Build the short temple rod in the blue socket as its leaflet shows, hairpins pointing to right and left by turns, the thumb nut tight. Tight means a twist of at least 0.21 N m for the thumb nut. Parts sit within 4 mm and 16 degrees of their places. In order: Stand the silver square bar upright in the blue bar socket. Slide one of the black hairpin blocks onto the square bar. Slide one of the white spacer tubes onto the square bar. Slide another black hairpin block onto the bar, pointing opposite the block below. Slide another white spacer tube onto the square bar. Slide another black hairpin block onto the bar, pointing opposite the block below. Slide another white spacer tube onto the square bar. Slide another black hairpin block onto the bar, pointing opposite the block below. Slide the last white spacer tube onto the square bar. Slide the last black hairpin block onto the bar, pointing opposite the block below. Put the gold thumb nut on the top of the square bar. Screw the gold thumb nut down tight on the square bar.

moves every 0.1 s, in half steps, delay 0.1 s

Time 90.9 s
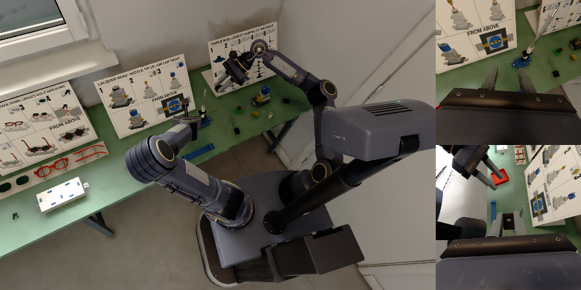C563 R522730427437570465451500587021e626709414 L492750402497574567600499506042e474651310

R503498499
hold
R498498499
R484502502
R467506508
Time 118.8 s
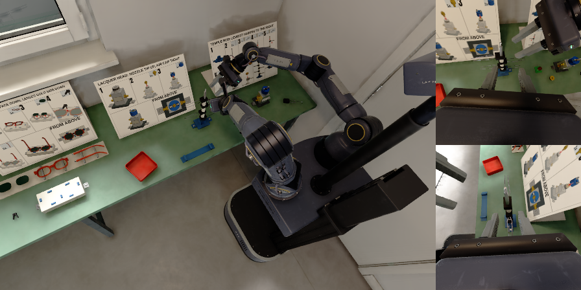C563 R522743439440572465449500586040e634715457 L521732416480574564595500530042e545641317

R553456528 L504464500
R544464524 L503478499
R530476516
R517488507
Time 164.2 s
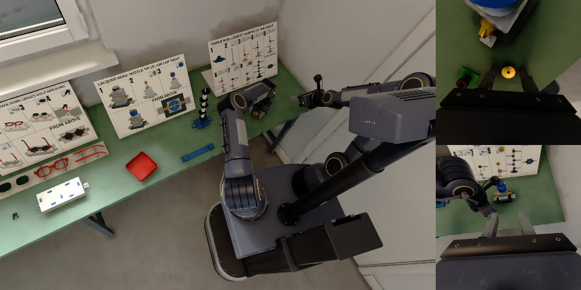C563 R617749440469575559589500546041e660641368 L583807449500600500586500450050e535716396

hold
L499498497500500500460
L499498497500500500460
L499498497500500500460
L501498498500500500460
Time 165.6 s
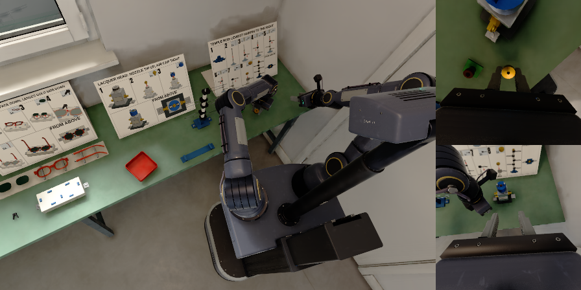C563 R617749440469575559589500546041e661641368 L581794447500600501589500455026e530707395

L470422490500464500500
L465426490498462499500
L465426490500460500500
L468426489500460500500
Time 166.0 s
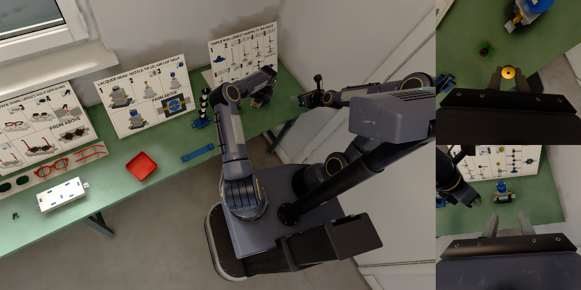C563 R617749440469575559589500546041e661641368 L574777446500600501599500483026e523696391

L468426489500460500500
L467426491498460499500
L465426490498460499500
L468426489500462500500
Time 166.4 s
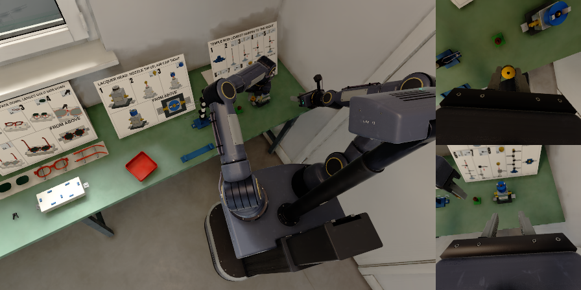C563 R617749440469575559589500546041e661641368 L568764444500600500600500508026e518685386

L468428489500462500500
L468426489500460500500
L467428491500462500500
L467426491500462500500
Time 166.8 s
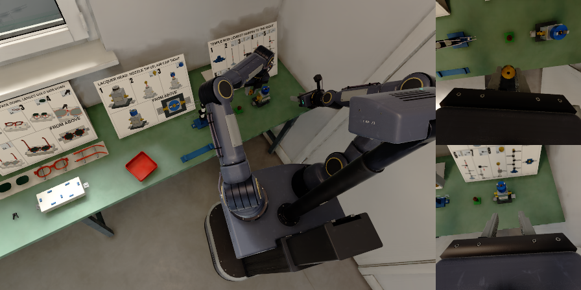C563 R617749440469575559589500546041e661641368 L562749443500600501594500535026e515676381

L467426491500462500500
L467424491500460500500
L468428489498460499500
L468432489498460499500
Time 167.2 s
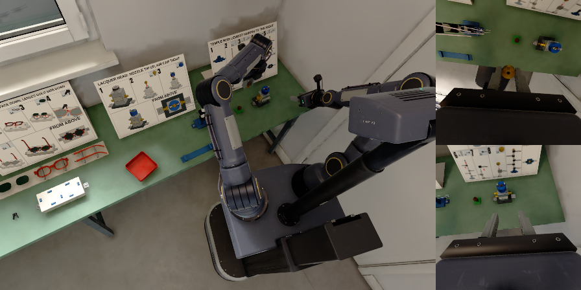C563 R617749440469575559589500546041e661641368 L555734441500600500580499560026e512669375

L463438490500462500500
L458446487500460500500
L452460485500460500500
L448478485500460500500
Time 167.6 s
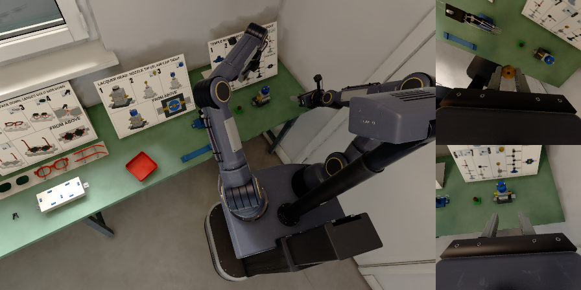C563 R617749440469575559589500546041e661641368 L546723439501600501557499582026e510663369

L439494484500462500500
L434510482500462500500
L429520482500462500500
L428524480500460500500
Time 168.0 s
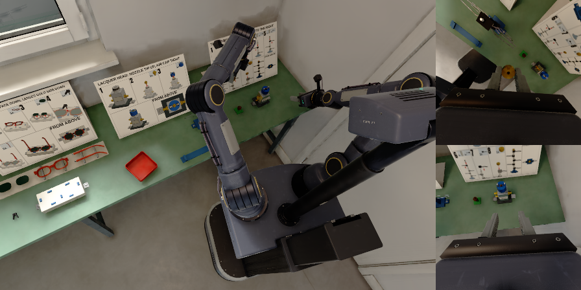C563 R617749440469575559589500546041e661641368 L534725436500600501536499593026e504661363

L428526482500460500500
L430524481500462500500
L436522483500466500500
L450516486500474500500
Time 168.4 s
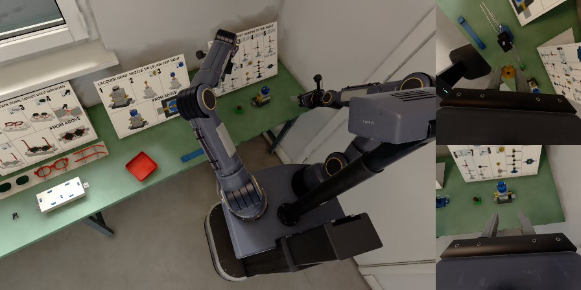C563 R617749440470575559589500546041e661641368 L519730433500600501509499600026e498660357

L465512490500482500500
L483506493500490500500
L495500496
hold
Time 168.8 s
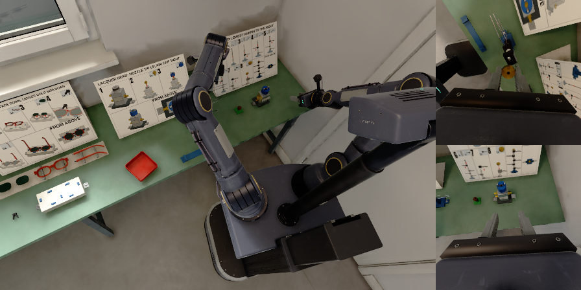C563 R617749440470575559589500546041e660641368 L515732431501600501500499600026e497660356

L501498498
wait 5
L503498497
hold
L501498498
hold
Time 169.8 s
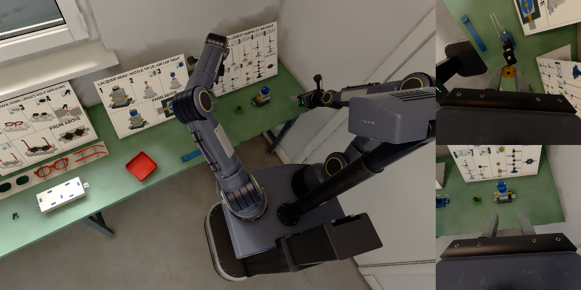C563 R617749440470575559589500546041e660641368 L515732431501600501501499600026e497660356

L496500499
L486506498
L475512498
L475518498
L483518500
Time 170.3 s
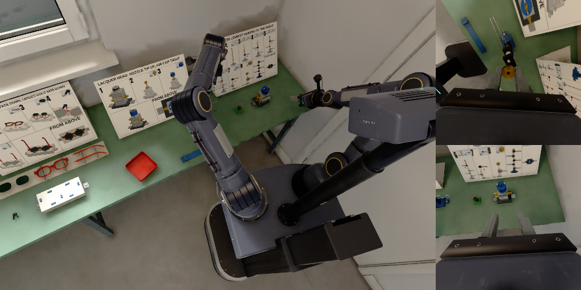C563 R617749440470575559589500546041e660641368 L511734431501600500501500600026e495661355

L494516500
L499514497
L499514497
L498512499
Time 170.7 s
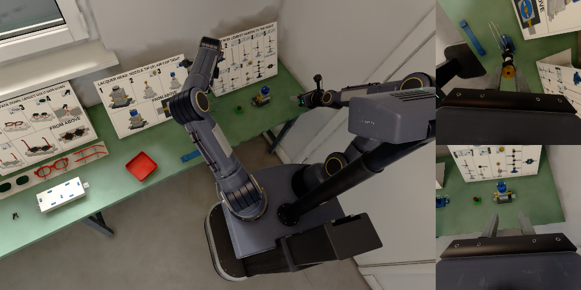C563 R617749440470575559589500546041e660641368 L510737432501600500501500600026e495662356

hold
hold
L500504500500542500500
L500506500502586501500
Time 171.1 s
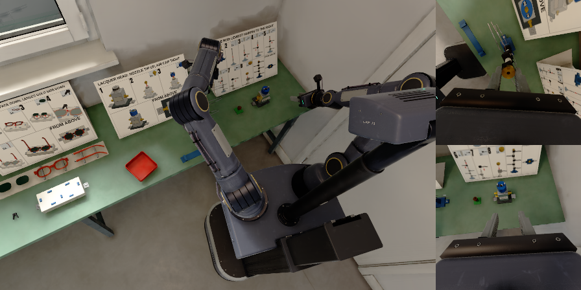C563 R617749440470575559589500546041e660641368 L510738432501600500503500600026e494663357

L499506497502610501500
L499504497502612501500e475526503
L499504497500614500500
L501504498500612500500
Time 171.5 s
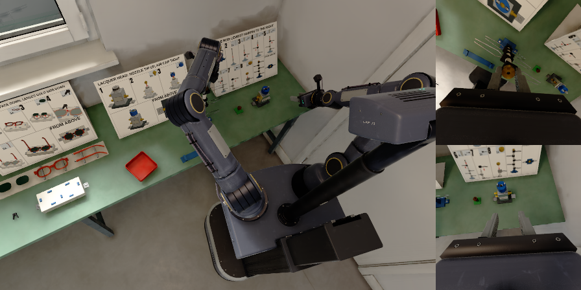C563 R617749440470575559589500546041e660641368 L510738432501600501570499571026e490667357

L501504496502614501500
L501504498502612501500
L501504498499610502500
L499504497499612502500
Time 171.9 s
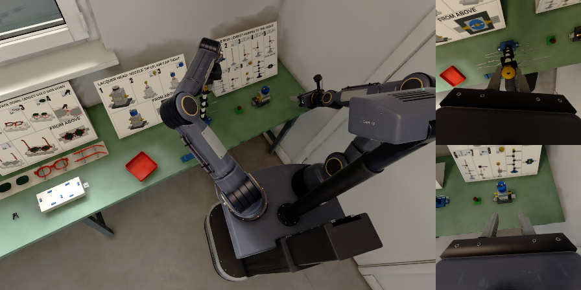C563 R617749440470575559589500546041e660641368 L510738432501600501600499501026e487671357

L499504497499614502500
L499504497500612500500
L499504497502610501500
L499504497502610501500
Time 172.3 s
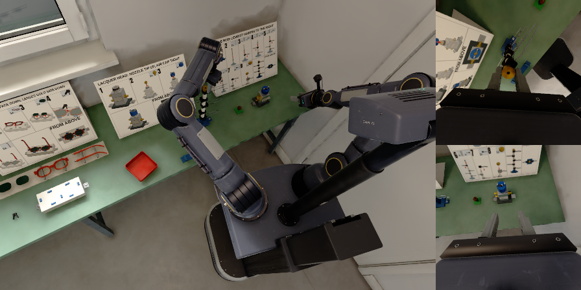C563 R617749440470575559589500546041e660641368 L510738432501600500572499430026e484674358

L501504498501614503500
L501504498501614503500
L501504498501612503500
L499504497502612501500
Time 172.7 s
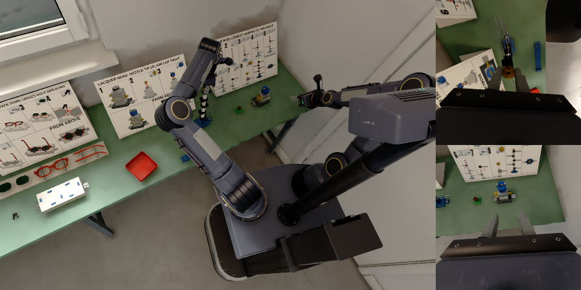C563 R617749440470575559589500546041e660641368 L510738432501600500500500400026e482678358

L499504497502610501500e486530507
L499504497502610501500
L500504500501610503500
L500504500502614501500
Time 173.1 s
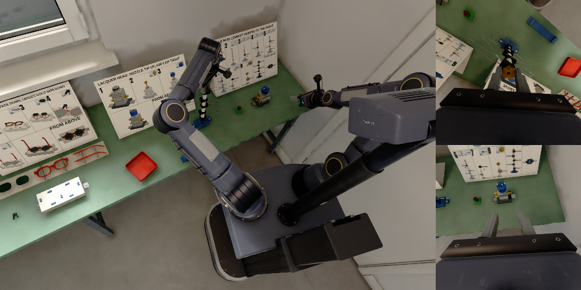C563 R617749440470575559589500546041e660641368 L510738432501600500430501428026e480683359

L501504498500612500500
L501504498500604500500
L501504498500570500500
hold
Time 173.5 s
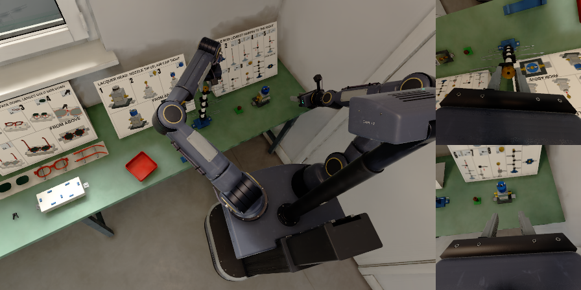C563 R617749440470575559589500546041e660641368 L510738432501600500400501498026e479686360

hold
hold
L499504497500500500515
L499504497500500500512
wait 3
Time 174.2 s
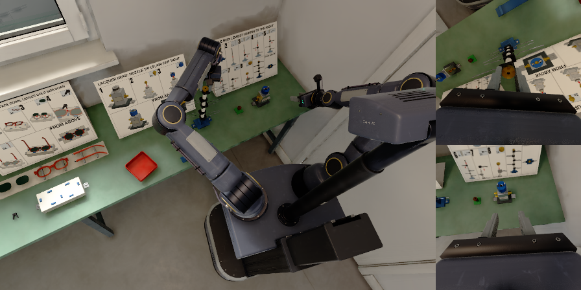C563 R617749440470575559589500546041e660641368 L510739432501600500400501500037e479686360

hold
L501498496502476501500
L501498498500432500500
L501498498500400500500
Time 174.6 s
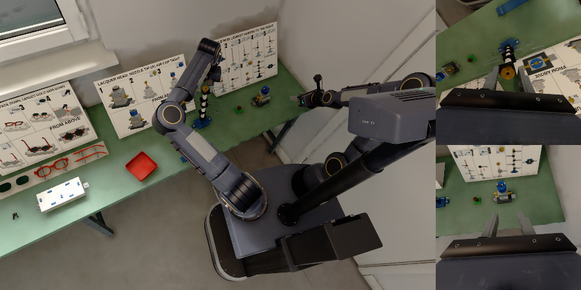C563 R617749440470575559589500546041e660641368 L510739432501600501401501488038e479685359

L503498499500388500500
L501498498500386500500e507486499
L501496498500384500500
L501498498499382497500
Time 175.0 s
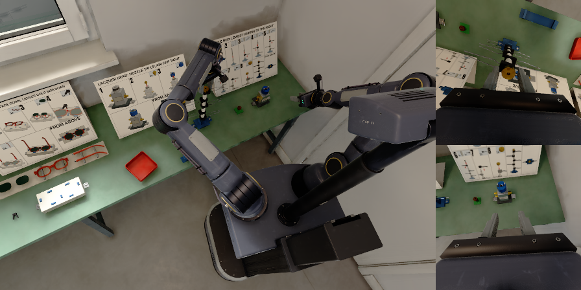C563 R617749440470575559589500546041e660641368 L510739432500600501439501420038e481681359

L501498498501386498500
L501498498500384500500
L501498498500384500500
L501498498501382498500
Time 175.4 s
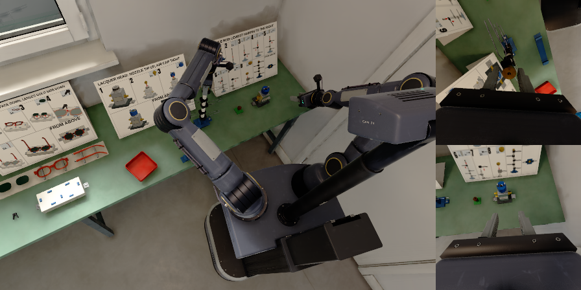C563 R617749440470575559589500546041e660641368 L510739432500600500516500401038e483677358

L499498497501382498500
L501498498500384500500
L501498498498384499500e512486503
L501498498500384500500
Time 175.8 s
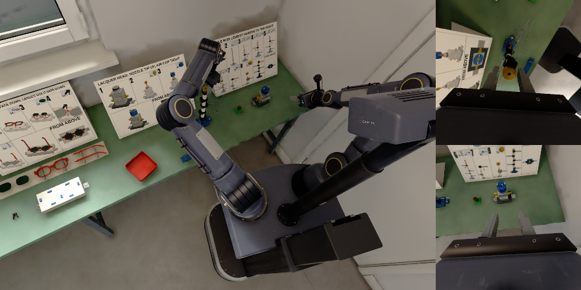C563 R617749440470575559589500546041e660641368 L510739432500600500584500445038e485673357

L501498498500386500500
L501498496500384500500
L501498498501384498500
L501498498501384498500
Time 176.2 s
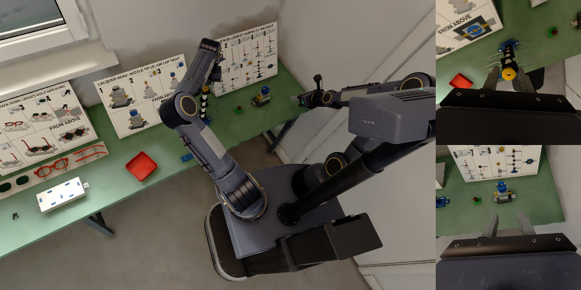C563 R617749440470575559589500546041e660641368 L510739432500600500594499534038e488668357

L501498498500386500500
L501498498498384499500
L501498498500384500500
L501498498500382500500
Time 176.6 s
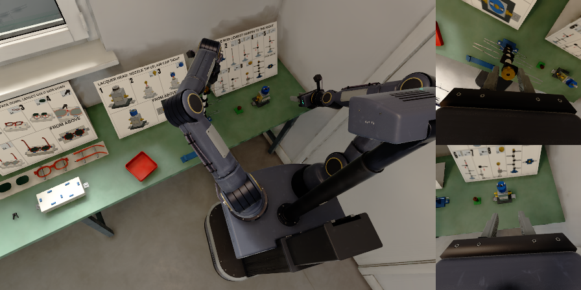C563 R617749440470575559589500546041e660641368 L510739432501600500548499588038e492664357

L501498496500386500500
L499498497500386500500
L499498497498384499500
L500498500501384498500
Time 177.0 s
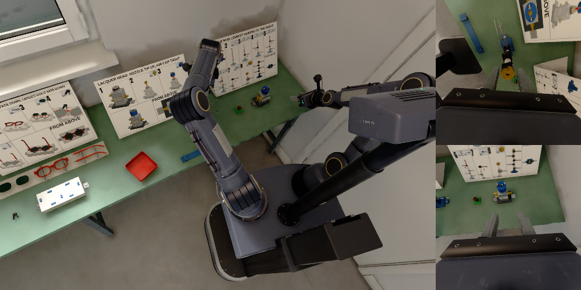C563 R617749440470575559589500546041e660641368 L510739432500600500469500595038e497661357

L501498498501384498500e514492502
L501498496500410500500
L501498498500454500500
hold
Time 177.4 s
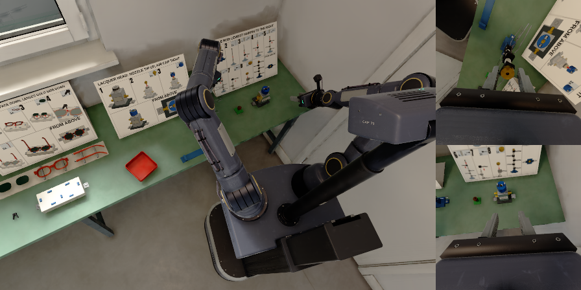C563 R617749440470575559589500546041e660641368 L510738432500600501415500552038e499659356

hold
L499500497500500500462
hold
hold
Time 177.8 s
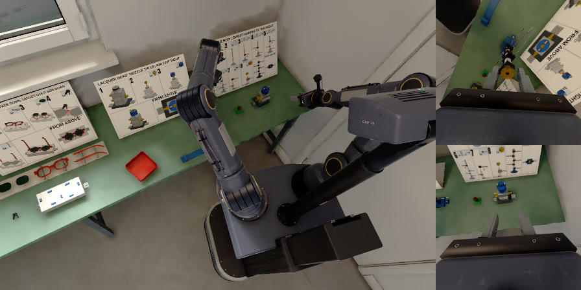C563 R617749440470575559589500546041e660641368 L510739432500600501413500550033e499659356

L501498498
hold
hold
L501498498500526500500
L501498498500570500500
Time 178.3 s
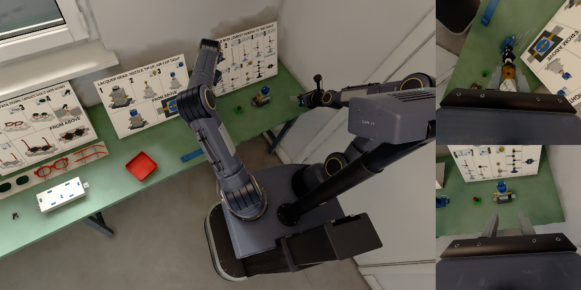C563 R617749440470575559589500546041e660641368 L510739432500600501414500551026e499659356

L501498498500602500500
L501498498500614500500
L499498497500616500500
L499498497501616503500
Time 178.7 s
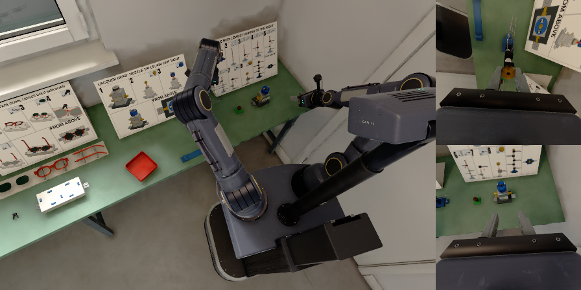C563 R617749440470575559589500546041e660641368 L510739432501600500468500595026e495662357

L499498497501616503500
L501498498502616501500
L501498498502616501500
L501498498502614501500
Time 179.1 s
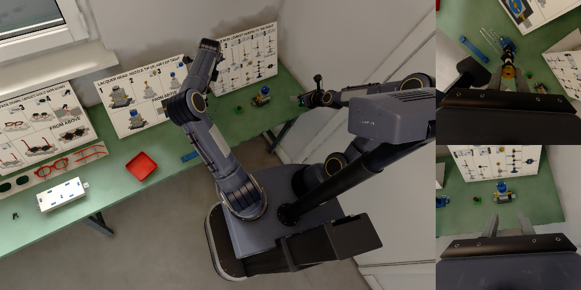C563 R617749440470575559589500546041e660641368 L510739432501600500547500588026e491666357

L501498498502618501500
L501498498502614501500
L501498498502616501500
L501498498502616501500
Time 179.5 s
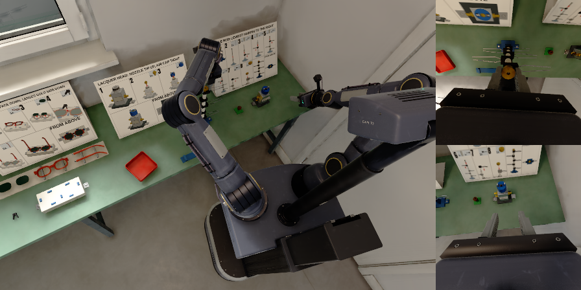C563 R617749440470575559589500546041e660641368 L510739432501600500597499525026e488669357

L501498498502614501500
L498498499502614501500e481526505
L500498500502616501500
L500498500502616501500
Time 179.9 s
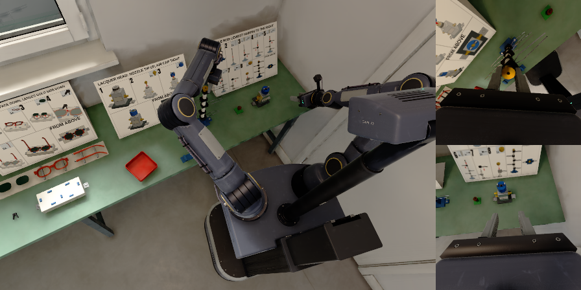C563 R617749440470575559589500546041e661641368 L510739432501600500585499447026e484674358

L501498498502618501500
L501498498502618501500
L501498498504616501500
L501498498504616501500
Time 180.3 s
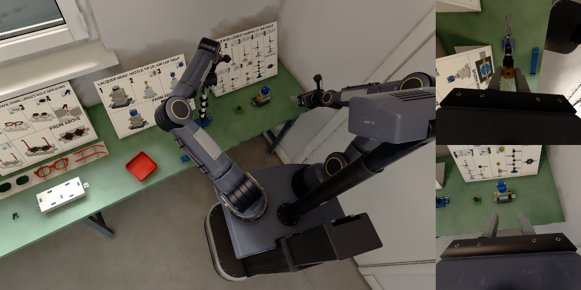C563 R617749440470575559589500546041e661641368 L510739432501600500517499402026e482678358

L501498498502614501500
L500498500502618501500
L500498500502618501500
L501498498502616501500e490526504
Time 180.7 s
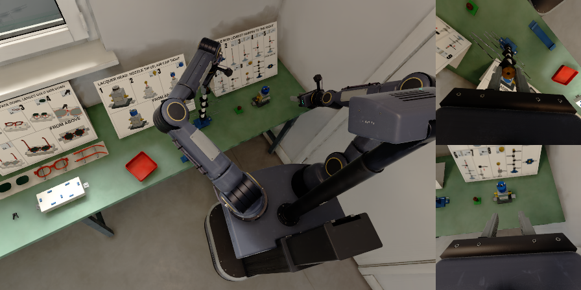C563 R617749440470575559589500546041e660641368 L510739432501600500440500420026e480682359

L501498498502616501500
L501498498502614501500
L501498498502594501500
L501498498502550501500
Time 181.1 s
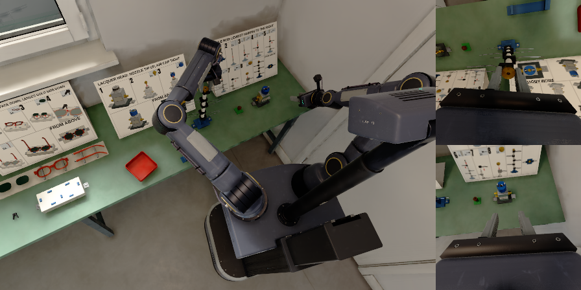C563 R617749440470575559589500546041e661641368 L510739432501600500401501488026e479686360

hold
hold
hold
L500498500500500500514
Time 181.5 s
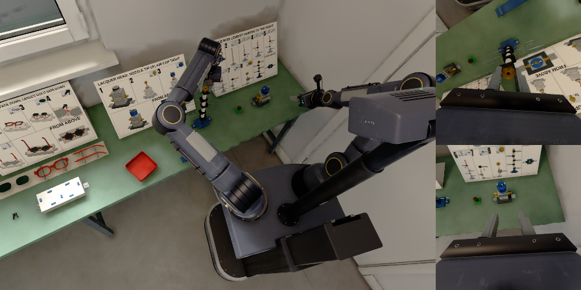C563 R617749440470575559589500546041e660641368 L510739432501600500400501500026e479686360

L500498500500500500512
L501498498
hold
hold
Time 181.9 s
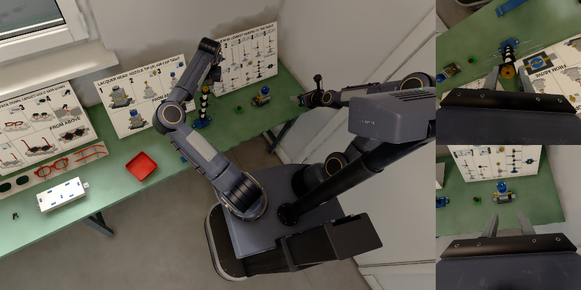C563 R617749440470575559589500546041e660641368 L510739432501600500400501501038e479686360

hold
L501500498502474501500
L501500498500432500500
L499498497500398500500
L501496498500386500500
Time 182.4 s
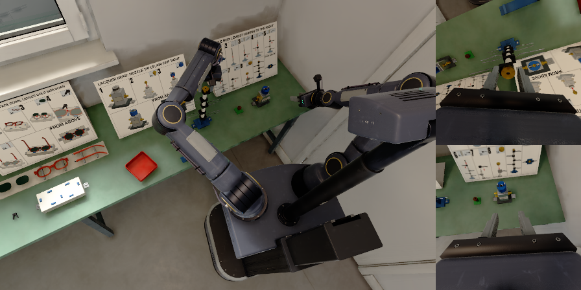C563 R617749440470575559589500546041e660641368 L510739432500600500404500471038e479684359

L501498498500382500500e507486499
L501498498501384498500
L501500498501382498500
L501498498500384500500
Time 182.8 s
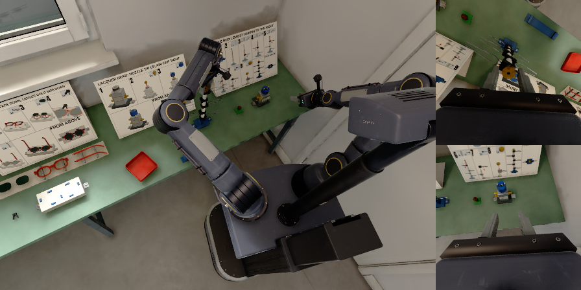C563 R617749440470575559589500546041e660641368 L510739432500600500466501406038e481681359

L501498498500384500500
L501498498501382498500
L501498498501382498500
L501498498500384500500
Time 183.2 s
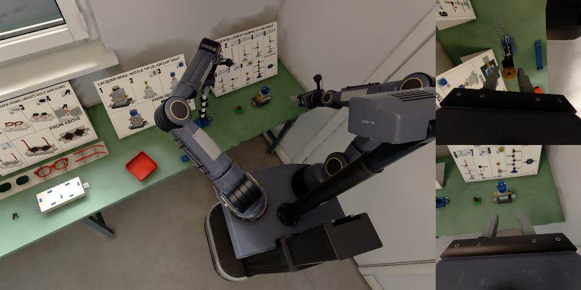C563 R617749440470575559589500546041e660641368 L510739432500600501537500407038e483676358

L501498498498384499500
L501498498500384500500
L499498497500384500500e510486497
L501498496501386498500
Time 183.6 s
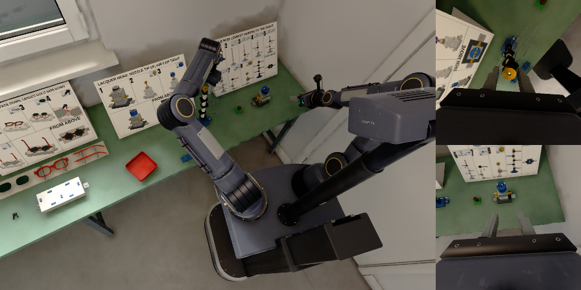C563 R617749440470575559589500546041e660641368 L510739432500600500593500464038e486672357

L501498498501386498500
L501498498500384500500
L501498498500384500500
L501498498500384500500
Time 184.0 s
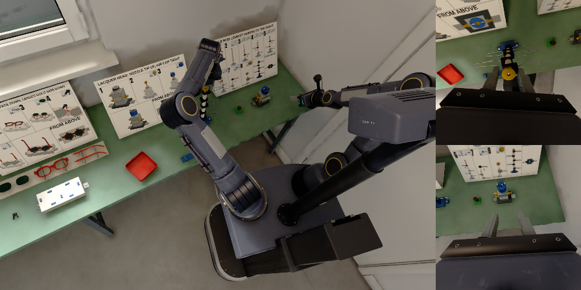C563 R617749440470575559589500546041e660641368 L510739432500600500590499543038e489668357

L501498498500384500500
L501498498498382499500
L501500498499384497500
L501498498500384500500
